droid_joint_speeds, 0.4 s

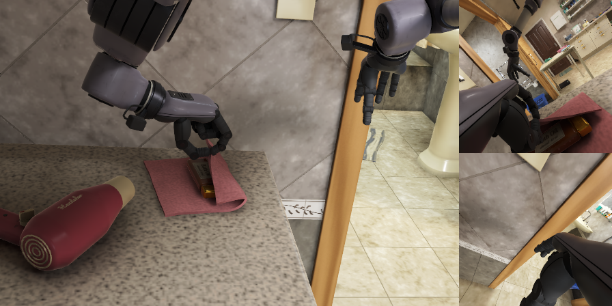R joints 38 -20 33 148 39 -153, 620 57 106, 0 0 -100, 100 0 0, 96, tips 15 -12 123, 26 105 124, 5 106 125, -16 106 122, -40 102 103. L joints 13 26 52 93 -74 -105, 437 324 53, 18 -38 -91, -38 82 -42, 0, tips 16 -37 108, 21 -49 109, 5 -45 63, -12 -43 56, -28 -40 51. Torso joints 705. Camera -462 206 506, 89 9 -44, 14 -99 8

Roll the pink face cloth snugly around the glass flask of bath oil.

[0.00, 0.00, 0.00, 0.00, 0.00, 0.00, 0.00, 0.000, 0.000, 0.000, 0.000, 0.000, 0.000, 0.000, 0.000, 0.000, 0.000, 0.000, 0.000, 0.000, 0.000, 0.000, 0.26, 0.02, -0.61, 0.06, -0.13, -0.39, 1.00, 0.000, 0.000, 0.000, 0.000, 0.000, 0.000, 0.000, 0.000, 0.000, 0.000, 0.000, 0.000, 0.000, 0.000, 0.000, 0.000]
